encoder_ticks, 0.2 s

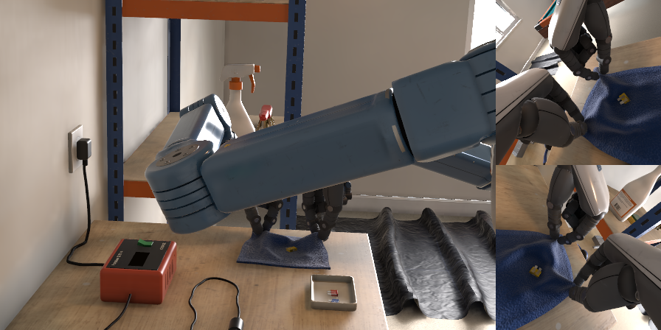R joints 45 28 -62 119 17 -100 69, 660 -48 31, 3 -2 -100, 100 -8 3, 0, tips 22 65 175, 22 89 178, 9 64 89, -14 61 79, -31 59 72. L joints 63 29 -67 80 95 -69 -54, 766 41 32, 2 -2 -100, 7 100 -2, 0, tips 22 -65 175, 22 -85 178, 9 -64 89, -14 -61 80, -31 -59 72. Torso joints 420. Camera -475 1171 589, 73 -64 -24, -66 -75 3
2565,2367,1341,3403,2244,914,2838,0,22,65,175,22,89,178,9,64,89,-14,61,79,-31,59,72,2769,2377,1289,2954,3126,1261,1433,0,22,-65,175,22,-85,178,9,-64,89,-14,-61,80,-31,-59,72,420

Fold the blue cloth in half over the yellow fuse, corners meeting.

2587,2342,1312,3425,2204,852,2839,0,23,76,171,24,75,174,9,63,89,-14,61,79,-30,59,72,2751,2422,1316,3021,3130,1289,1428,0,22,-75,172,24,-71,173,9,-64,89,-15,-61,80,-31,-59,72,420
